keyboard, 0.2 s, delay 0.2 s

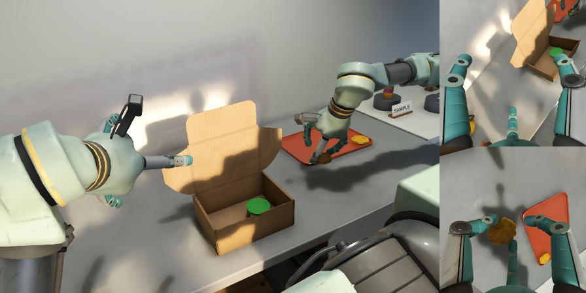R 225 457 752, -22 91 34, 48 -20 86, 54, tips 0 -37 147, 27 15 145, -32 19 146. L -164 260 446, 9 50 86, 99 2 -12, 142, tips 0 82 147, 71 -41 147, -71 -41 147. Base. Camera 554, -5 48 87, 99 10 0

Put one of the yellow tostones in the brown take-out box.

R> a33 r7 s33 q4 x15 middle 1 1 0
